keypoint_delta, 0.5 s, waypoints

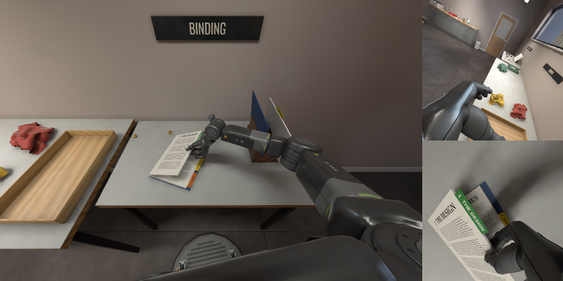R -111 570 442, -90 43 3, 43 90 7, 0, tips 17 40 124, 23 55 125, 6 52 124, -10 40 63, -20 38 55. L -502 71 81, -42 48 77, 86 -6 50, 96, tips 15 12 123, 21 -106 124, 4 -106 125, -13 -107 122, -28 -104 102. Base. Head -10 48. Camera 1464, 0 74 67, 100 0 0

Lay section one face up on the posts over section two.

R514529495495489502493490502t504540477i496480491m498483489r500500500l501500500 L500500501501500500501499500 B500500500
